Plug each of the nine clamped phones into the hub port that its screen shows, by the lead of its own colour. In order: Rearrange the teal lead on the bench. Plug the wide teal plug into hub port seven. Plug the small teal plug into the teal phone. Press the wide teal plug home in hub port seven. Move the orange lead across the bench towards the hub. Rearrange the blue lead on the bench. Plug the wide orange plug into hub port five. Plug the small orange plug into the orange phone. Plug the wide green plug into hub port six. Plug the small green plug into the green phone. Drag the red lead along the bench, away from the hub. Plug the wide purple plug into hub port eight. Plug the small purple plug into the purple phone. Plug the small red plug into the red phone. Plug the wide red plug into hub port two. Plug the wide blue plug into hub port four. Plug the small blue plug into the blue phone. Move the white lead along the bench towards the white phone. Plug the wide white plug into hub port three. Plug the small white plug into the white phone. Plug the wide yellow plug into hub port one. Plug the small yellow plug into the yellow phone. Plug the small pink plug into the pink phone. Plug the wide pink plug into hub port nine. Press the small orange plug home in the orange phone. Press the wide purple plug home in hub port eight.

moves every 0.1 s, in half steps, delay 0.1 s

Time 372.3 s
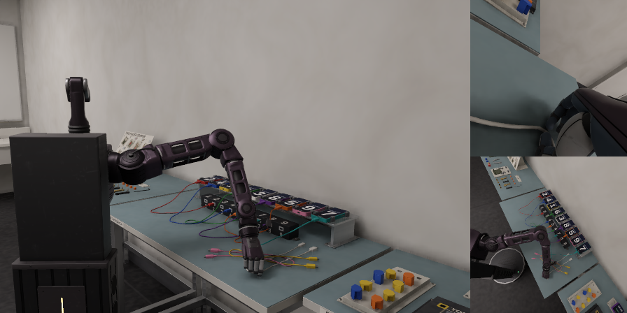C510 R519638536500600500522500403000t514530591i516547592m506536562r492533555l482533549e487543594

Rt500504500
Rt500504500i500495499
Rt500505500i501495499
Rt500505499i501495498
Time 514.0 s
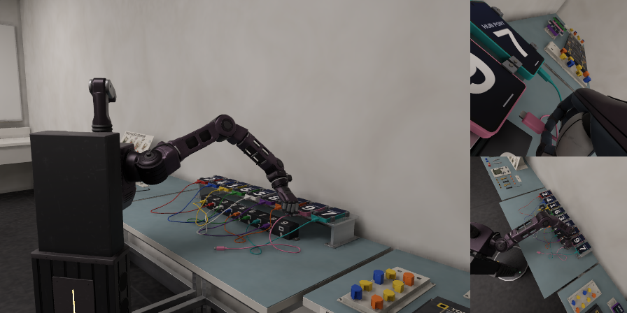C510 R553615607495600497556500417000t515531590i516543592m506537553r491536547l482535543e487531613

R500498502502498496500
R501498504505496495500
R501498504505496495500
R502498502502496496500
R502498502
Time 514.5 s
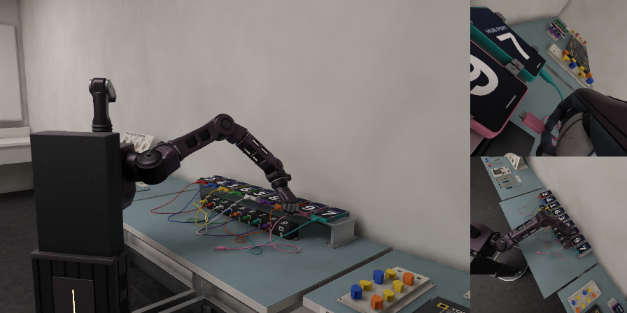C510 R553615608498600499557500418000t515531590i516543592m506537553r491536547l482535543e487530614

R504498502500500498500
R504498502
R501498504
R503498504
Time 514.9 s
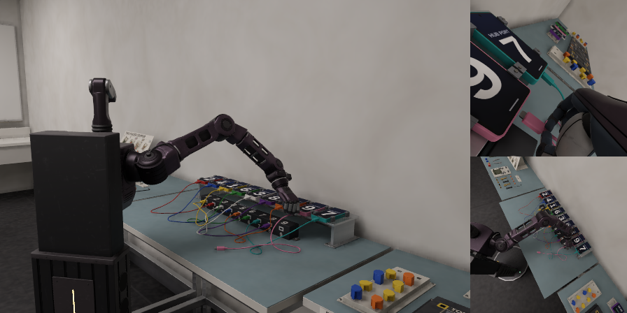C510 R555615609499600499558500418000t515531590i516543592m506537553r491536547l482535543e487531614

R503500504
R505500507e501514506
R507498509e499516510
R507498509e499514508
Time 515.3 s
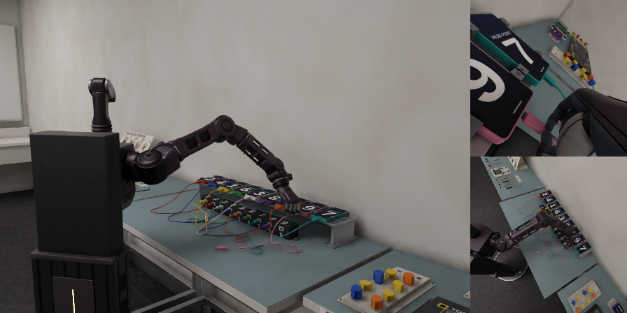C510 R555615610499600499558500418000t514531590i516544592m506537553r491536547l482535543e487533615

R509500511e501514506
R508500513e501514506
R508500515e501514506
R508498515e501514506
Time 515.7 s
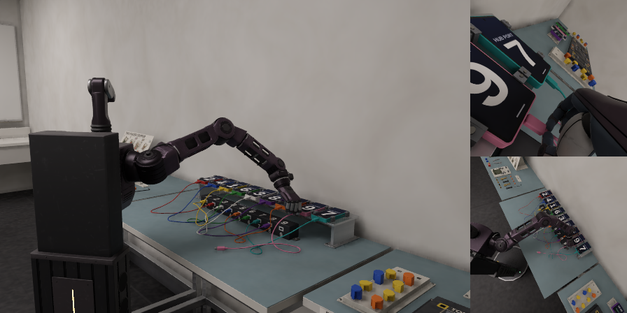C510 R557615611499600499557500418000t513532590i516544592m506537553r491536547l482535543e487535616

R510498517e501514504
Re502512502
hold
hold
